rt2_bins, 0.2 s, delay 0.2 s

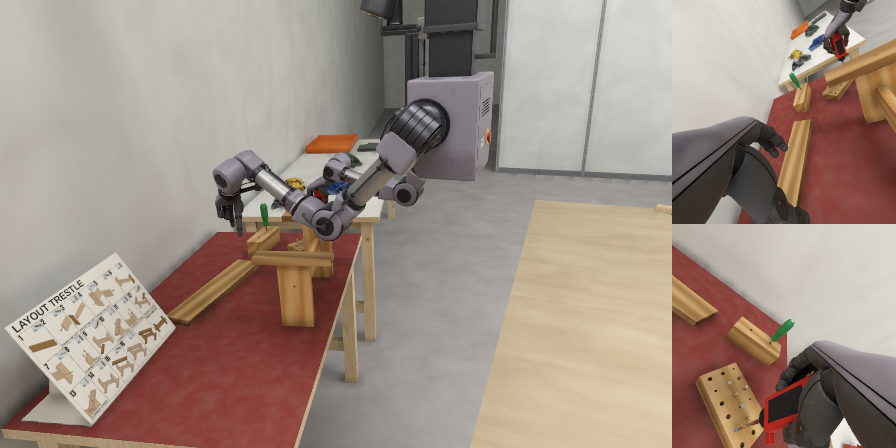R 623 -356 203, 7 -13 -99, 100 -4 8, 31, tips -7 20 121, 22 61 123, 5 70 125, -14 78 122, -32 66 110. L 624 189 301, 0 1 -100, -70 72 0, 77, tips 15 -1 124, 25 -92 125, 5 -93 125, -11 -40 66, -27 -38 59. Base. Camera -264 1307 801, 41 -85 -34, -91 -42 -6

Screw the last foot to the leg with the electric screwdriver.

0 128 128 124 128 128 128 212 128 128 128 128 128 128 128 128 128 128 128 128 128 128 128 128 128 128 128 128 128 52 128 128 128 128 128 128 128 128 128 128 128 128 128 128 128 128 128 128
